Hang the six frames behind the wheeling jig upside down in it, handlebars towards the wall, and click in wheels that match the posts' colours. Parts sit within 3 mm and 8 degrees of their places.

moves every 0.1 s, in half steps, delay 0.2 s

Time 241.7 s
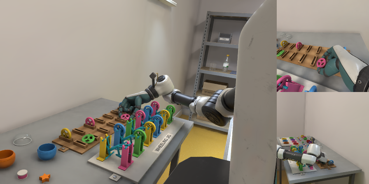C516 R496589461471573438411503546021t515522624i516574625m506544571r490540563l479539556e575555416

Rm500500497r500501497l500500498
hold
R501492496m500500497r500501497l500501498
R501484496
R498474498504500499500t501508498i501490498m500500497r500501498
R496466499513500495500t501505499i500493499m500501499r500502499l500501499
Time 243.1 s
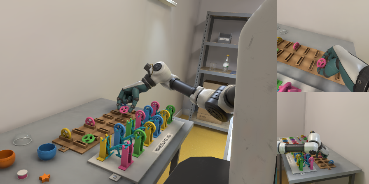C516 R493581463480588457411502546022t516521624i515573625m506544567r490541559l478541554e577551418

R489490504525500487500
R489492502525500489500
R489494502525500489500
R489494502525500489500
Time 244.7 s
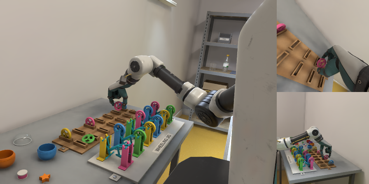C516 R485580470511597522411500545023t514521625i515573625m506544567r490541560l479541554e569556415

R493500503518500492500
R494500501516500493500
R496500499511500494500
R498498500507500497500
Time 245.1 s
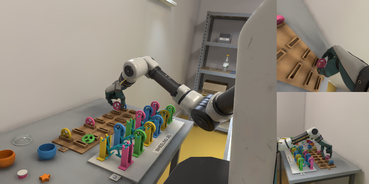C516 R484581472518592536411500545023t514521625i515573625m506544567r490541560l479541554e565559413

hold
Rt501506499
hold
hold
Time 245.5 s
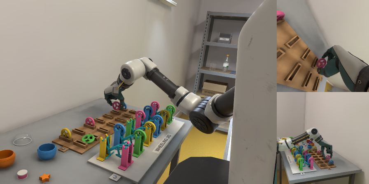C516 R483581473520589541411500545023t514521625i515573625m506544567r490541560l479541554e564561412

R499500496
R499506496
R499510496
R500508498
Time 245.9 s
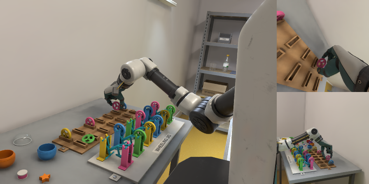C516 R483581472520589541411499545022t515521625i515574625m506544567r490541560l479541554e564561412

R500506498
R500504498
R500502498
hold
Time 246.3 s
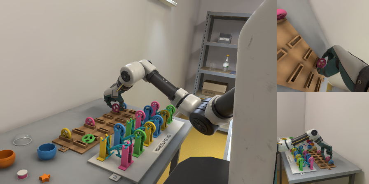C516 R483584472520589541411500545022t515521625i515574625m506544567r490541560l479541554e564562411

R501498496
hold
hold
hold
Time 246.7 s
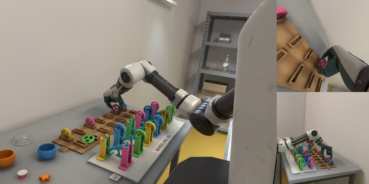C516 R483585472520589541411499545022t515521625i515574625m506544567r490541560l479541554e564562411

R500498498
R502500498t500504499i500496500
Rt500501500i500499500
Rt500499500i500501500
R500496498t500497500i500503500
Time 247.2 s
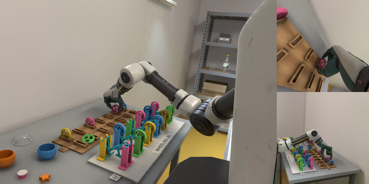C516 R483585472520589541411499545022t515521625i515574625m506544567r490541560l479541554e564562410

Rt500495500i500505500
Rt500493500i500505500m500500503r500500502l500500502
Rt500495500i500502500m500500505r500499504l500498503
Rt500498500m500500505r500499505l500499504
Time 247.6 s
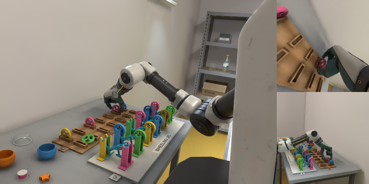C516 R483585472520589541411499545027t515518625i515577625m506544567r490541560l479541554e565562410

Rm500500504r500499503l500499503
Rr500500502
hold
Rr500500501
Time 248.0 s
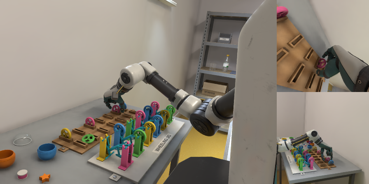C516 R483585472520589541411499545032t515514625i515579625m506544573r490540565l478539559e564562410

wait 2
R501476496
R501456496
R500440498
R500440498
R500444498
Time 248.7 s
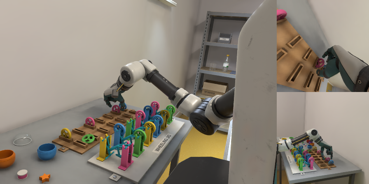C516 R483582472520589541411499545032t515514625i515579625m506544574r490540566l478539559e564561411

R500450498
R500468498
R501484496
R501494496
